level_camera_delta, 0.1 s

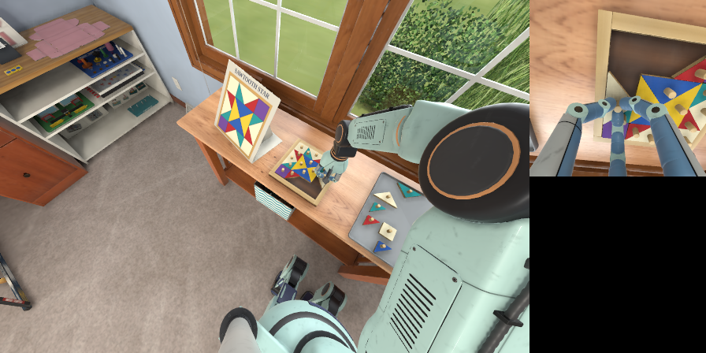R 243 636 318, 0 100 -1, -51 1 86, 7, tips 0 -11 146, 10 6 146, -11 6 146. Base. Camera 689, 0 90 44, 100 0 0

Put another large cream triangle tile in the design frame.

R500505500500500500493t500507497i491495495m509495495
